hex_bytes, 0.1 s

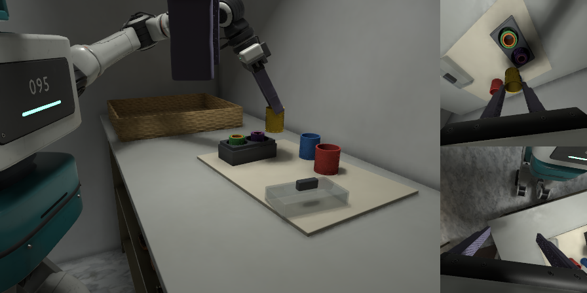R -15 10 263, 0 100 0, 2 0 100, 128. L 143 158 803, 48 88 2, -4 0 100, 47. Base. Camera 1094, 0 31 95, 100 1 0

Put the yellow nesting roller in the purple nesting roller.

8008008008008008000008828817D17FA8007F4ABF800800800
